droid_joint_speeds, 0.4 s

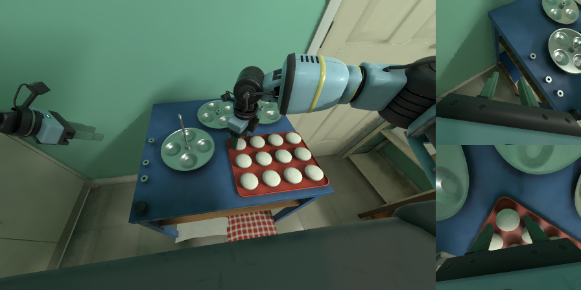R joints 125 30 -102 97 -87 80 -160, 528 -131 845, 0 -1 -100, 71 -70 1, 66. L joints 120 73 -91 106 98 -52 -15, 561 337 909, 43 -42 -80, -70 -72 0, 42. Torso joints 356. Base. Camera 206 -10 1249, 60 -8 -79, -13 -99 0

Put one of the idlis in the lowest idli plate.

[-0.07, -0.01, -0.03, -0.01, -0.07, -0.06, 0.01, 0.40, 0.00, 0.00, 0.00, 0.00, 0.00, 0.00, 0.00, 0.62, 0.000, 0.000, 0.000, 0.000]
